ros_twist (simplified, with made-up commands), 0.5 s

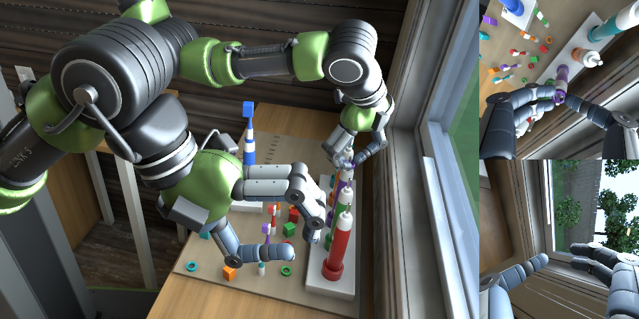R 501 -299 341, 89 -15 -42, 43 -3 90, 29, tips 0 -24 129, 12 23 131, -12 23 131. L 631 30 193, -9 -3 -100, 91 40 -9, 12, tips 0 16 129, 12 -13 130, -12 -13 130. Base. Camera 446 -545 623, -4 80 -60, 100 5 1

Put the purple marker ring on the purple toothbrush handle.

right_twist: {linear: {x: 0.000, y: 0.000, z: 0.000}, angular: {x: 0.00, y: 0.00, z: 0.00}}
right_gripper: {position: 0.030}
right_thumb: {thumb_x: 0.000, thumb_y: 0.000, thumb_z: 0.000}
right_index: {index_x: 0.000, index_y: 0.000, index_z: 0.000}
right_middle: {middle_x: 0.000, middle_y: 0.000, middle_z: 0.000}
left_twist: {linear: {x: 0.000, y: 0.000, z: -0.011}, angular: {x: 0.00, y: 0.00, z: 0.00}}
left_gripper: {position: 0.008}
left_thumb: {thumb_x: 0.000, thumb_y: 0.000, thumb_z: 0.000}
left_index: {index_x: 0.000, index_y: -0.003, index_z: 0.001}
left_middle: {middle_x: 0.000, middle_y: -0.003, middle_z: 0.001}
cmd_vel: {linear: {x: 0.000, y: 0.000}, angular: {z: 0.000}}
